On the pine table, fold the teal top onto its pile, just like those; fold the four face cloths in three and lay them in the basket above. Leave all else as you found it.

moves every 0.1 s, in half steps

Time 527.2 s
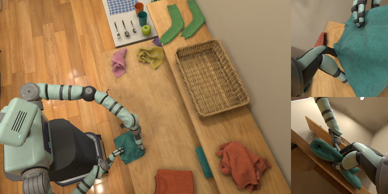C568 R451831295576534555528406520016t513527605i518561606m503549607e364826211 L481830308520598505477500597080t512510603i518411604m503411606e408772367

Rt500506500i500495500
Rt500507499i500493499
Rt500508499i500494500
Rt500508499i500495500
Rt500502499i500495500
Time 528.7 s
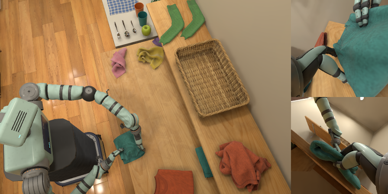C568 R451830295576534555528406520005t513530605i518548606m508548606e364826211 L481830308520598505477500597080t512510603i518411604m503411606e408772367

Rm497486493
hold
R499496502
hold
R498496499
R498494499
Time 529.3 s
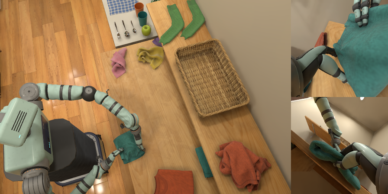C568 R451830295576534555528406520005t513530605i519548606m507549606e364826211 L481829308520598505477500597080t512510603i518411604m503411606e408772367

hold
R497496501
R497496501
R497494501
hold
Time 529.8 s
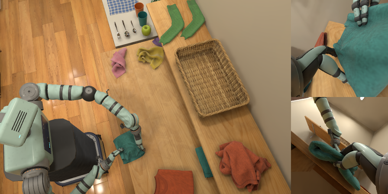C568 R451829295576534555528406520005t513530605i519548606m507549606e363826211 L481829308520598505477500597080t512510603i518411604m503411606e408772367

hold
R499494502
hold
R497494501
hold
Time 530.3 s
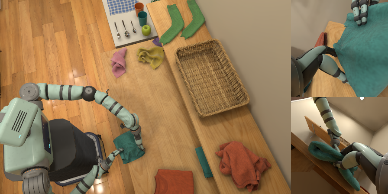C568 R451829295576534555528406520005t513530605i519547606m507549606e363826211 L481829308520598505477500597080t512510603i518411604m503411606e408772367

hold
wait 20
L507492503t500499500i500504501m500502499
L518486508499500502500t500493501i500509501m500507499
L520480509498498504500t500491501m500512500
L516474509498494504500i500506500m500507500
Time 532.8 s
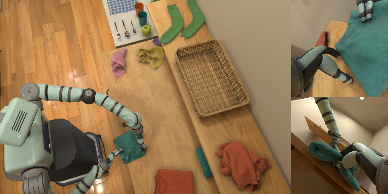C568 R451829295576534555528406520005t513530605i519547606m507549606e363826211 L484828309519598504477500597077t513506604i518418605m503415605e409771362

L507468510498492504500t500494500i500506500m500506500
L501462512499490506500t500497500i500502500m500501500
L495448520498484508500t500489501i500507501m500505500
L490438526496478509500t500498500i500501500m500502500
L489434534496472509500t500492500i500506500m500503500
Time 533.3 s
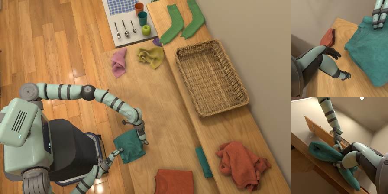C568 R451829295576534555528406520005t513530605i519547606m507549606e363826211 L485818312512599505466500594058t513495605i518426606m503424605e410765367

L486438540496470509500t500502499i500498499m500500501e497452560
L483452541495470506500t500503500i500498500
L483466541496470505500m500499500
L481474542497472505500
L478476543498472504500
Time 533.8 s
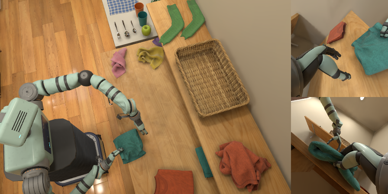C568 R451829295576534555528406520005t513530605i519547606m507549606e363826211 L481805324504600503439500579060t512497605i518424605m503424605e407753384

L474478541497470503500
L472480542497470503500
L467482544497472503500
L465482543497472503500e473456540
L463484542498472504500e473456534
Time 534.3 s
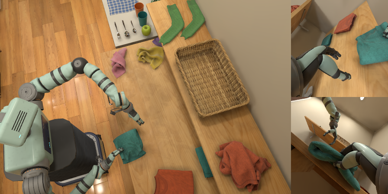C568 R451829295576534555528406520005t513530605i519547606m507549606e363826211 L474800336502600501419501559060t512497605i518424605m503424605e401742398

L461486542499472502500
L461488542499472502500
L461488542499472502500
L459490541499474502500
L460492539499476502500
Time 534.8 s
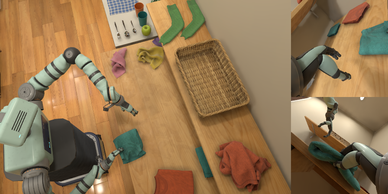C568 R451829295576534555528406520005t513530605i519547606m507549606e363826211 L464798347501600500407501536060t512497605i518424605m503424605e392733407

L461494537499478502500
L462496535500478500500
L464496534500480500500
L468496531499482502500
L480496519
